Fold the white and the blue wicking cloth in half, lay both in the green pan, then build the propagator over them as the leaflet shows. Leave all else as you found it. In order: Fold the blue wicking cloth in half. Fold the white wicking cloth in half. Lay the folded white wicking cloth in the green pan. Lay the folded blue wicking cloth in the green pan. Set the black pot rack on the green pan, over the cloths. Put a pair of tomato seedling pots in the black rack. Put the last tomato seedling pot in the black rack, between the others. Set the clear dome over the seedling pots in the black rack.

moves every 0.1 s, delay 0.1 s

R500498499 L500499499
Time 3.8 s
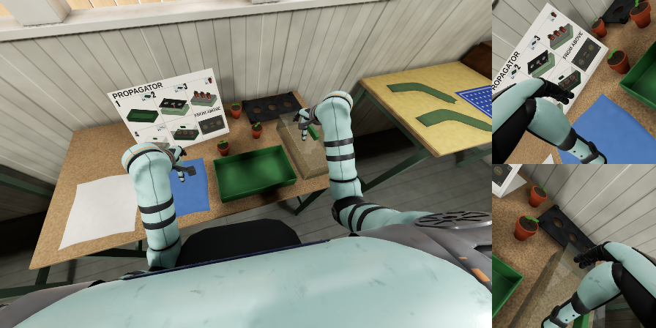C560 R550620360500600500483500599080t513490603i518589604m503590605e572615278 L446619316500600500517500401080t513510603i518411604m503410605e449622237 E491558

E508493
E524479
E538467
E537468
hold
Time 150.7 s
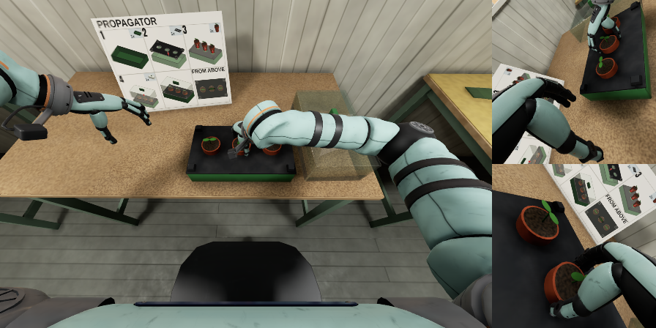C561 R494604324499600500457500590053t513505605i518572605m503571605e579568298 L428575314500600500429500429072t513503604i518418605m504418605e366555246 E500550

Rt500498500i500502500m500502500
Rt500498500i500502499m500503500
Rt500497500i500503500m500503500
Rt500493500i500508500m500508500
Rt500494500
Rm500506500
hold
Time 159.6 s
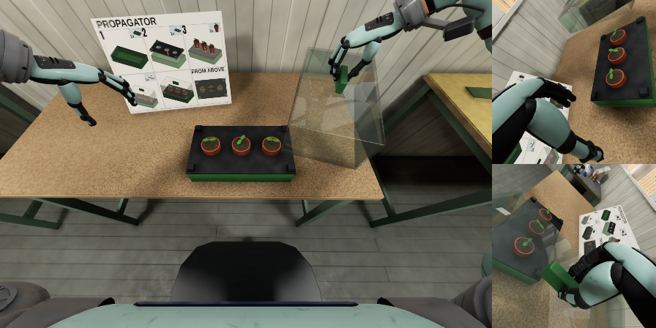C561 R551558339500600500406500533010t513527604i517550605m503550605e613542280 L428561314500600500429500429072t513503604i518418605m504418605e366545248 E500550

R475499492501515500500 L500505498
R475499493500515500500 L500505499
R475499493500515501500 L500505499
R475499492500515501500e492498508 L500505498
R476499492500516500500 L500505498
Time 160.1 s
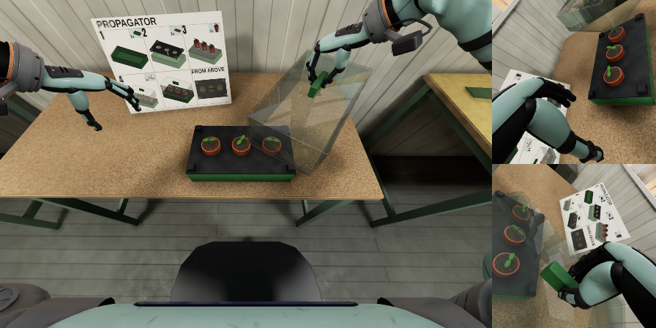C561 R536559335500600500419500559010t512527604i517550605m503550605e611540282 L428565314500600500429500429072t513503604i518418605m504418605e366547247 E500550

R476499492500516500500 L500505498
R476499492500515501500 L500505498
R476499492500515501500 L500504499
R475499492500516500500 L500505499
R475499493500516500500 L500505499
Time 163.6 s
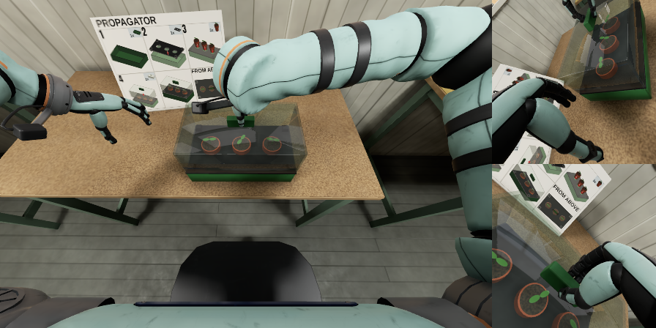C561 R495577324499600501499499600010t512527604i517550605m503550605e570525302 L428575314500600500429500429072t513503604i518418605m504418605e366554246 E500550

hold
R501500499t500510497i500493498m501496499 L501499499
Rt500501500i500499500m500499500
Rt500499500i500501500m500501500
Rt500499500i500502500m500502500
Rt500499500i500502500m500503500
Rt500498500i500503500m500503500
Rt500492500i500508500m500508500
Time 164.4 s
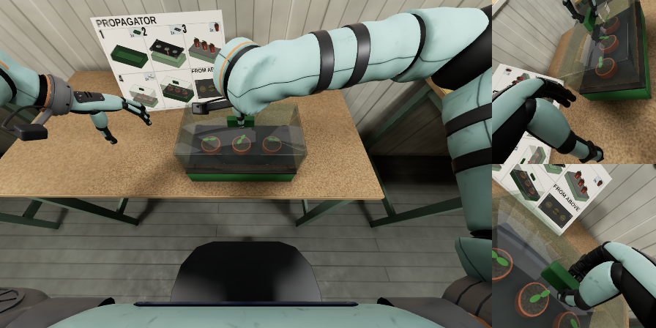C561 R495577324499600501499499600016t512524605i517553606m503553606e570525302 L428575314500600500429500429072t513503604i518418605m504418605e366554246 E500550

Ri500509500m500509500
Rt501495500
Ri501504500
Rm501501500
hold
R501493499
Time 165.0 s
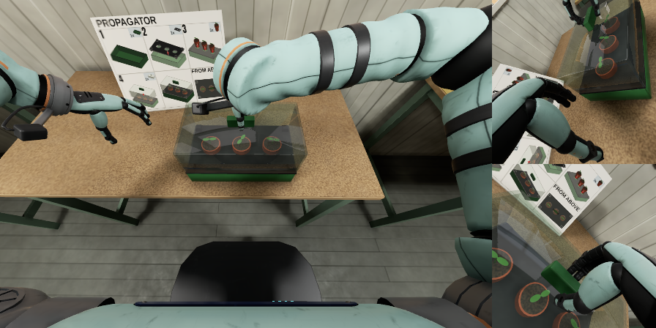C561 R495577324499600501499499600032t513517605i518562606m503562606e570525302 L428575314500600500429500429072t513503604i518418605m504418605e366554246 E500550

R501483499
R504475498 L501497499
R511472497500497500500 L501495498
R522476496500493500500 L501492498
R537489494500489500500 L501488499
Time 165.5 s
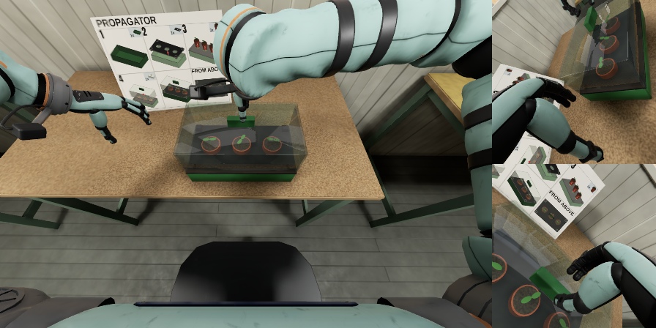C561 R500566323499600501494499600032t513517605i518562606m504562606e577519299 L429574314500600500429500429072t513503604i518418605m504418605e366553246 E500550

R548499493500486500500e556521483 L501485499e501496504
R551502493500485500500e557526477 L502484499
R550503493500485500500e556521469 L501485499
R549503492500485499500e553516462 L500485498
R549502492500485499500 L500484498500501500500
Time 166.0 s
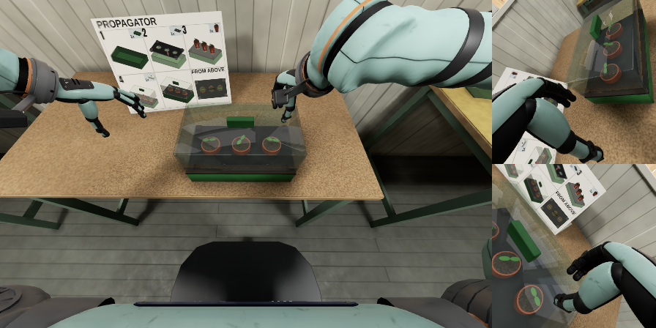C561 R523567320498600501469499595032t513517605i518562606m504562606e608530284 L428567314500600500429500429072t513503604i518418605m504418605e366549247 E500550

R549502492499485500500 L500484499
R549503492499485499500 L500485499
R549503493500485499500 L500485498
R549502493500485499500 L500485498
R548502493500485499500 L500485499
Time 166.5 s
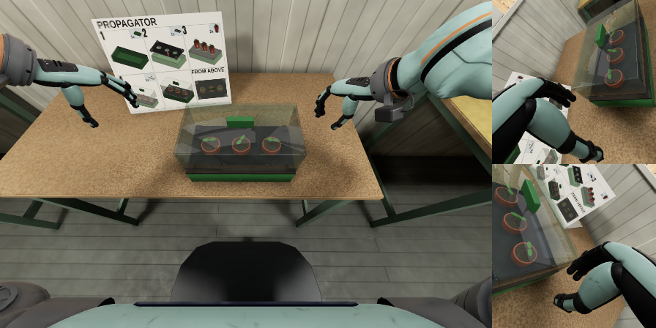C561 R550569317499600500443499582032t513517605i518562606m504562606e627529254 L428560314500600500428500430072t513503604i518418605m504418605e366544248 E500550

R543502494500486499500 L500486499
R533501495500489500500 L500489499
R521500496500493500500 L499493499
R510500498 L499496499
R502499499
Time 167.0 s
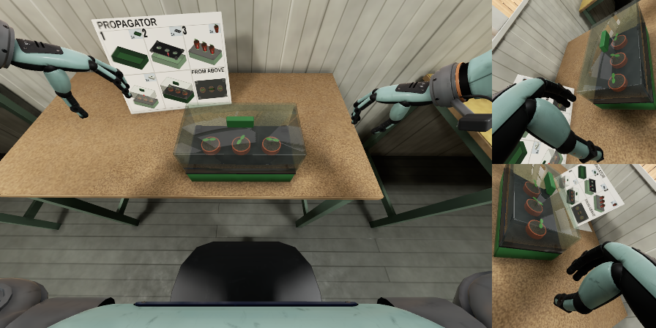C560 R568570315499600500428499570032t513517605i518562606m504562606e629523240 L428554314500600500428500430072t513503604i518418605m504418605e366541249 E500550

hold
hold
hold
hold
R499499498
L499499499
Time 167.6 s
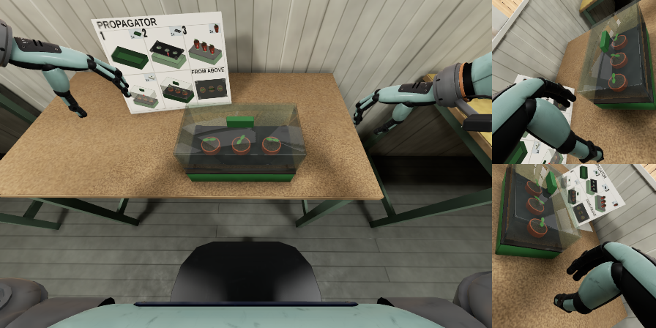C560 R568571315499600500428499570032t513517605i518562606m504562606e629523240 L428554314500600500428500430072t513503604i518418605m504418605e367541249 E500550

hold
hold
hold
hold
hold
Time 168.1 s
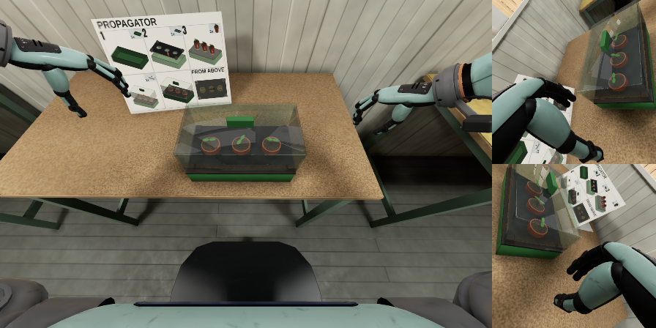C560 R568571315499600500428499570032t513517605i518562606m504562606e629523240 L428554314500600500428500430072t513503604i518418605m504418605e367541249 E500550

hold
hold
hold
hold
hold
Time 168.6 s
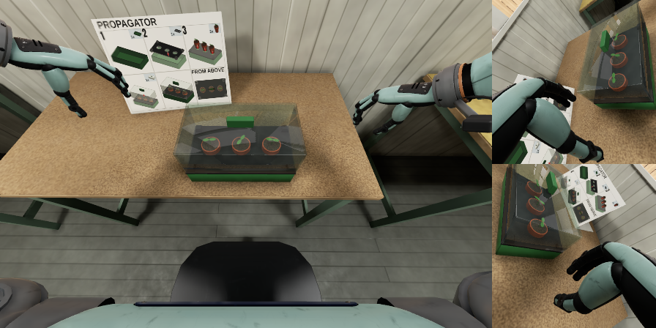C560 R568571315499600500428499570032t513517605i518562606m504562606e629523240 L428554314500600500428500430072t513503604i518418605m504418605e367541249 E500550

done
